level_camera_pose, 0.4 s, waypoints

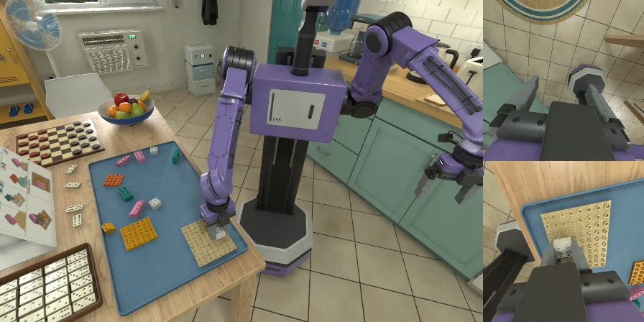R -51 674 490, 0 100 0, -86 0 -51, 30. L 558 479 477, 0 100 0, -98 0 18, 94. Base. Camera 720, 2 62 78, 100 -3 0
R487668373500600500414500449030 L639620369500600500402500518094 B500500500

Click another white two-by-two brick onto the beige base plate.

R487671373500600500414500449019
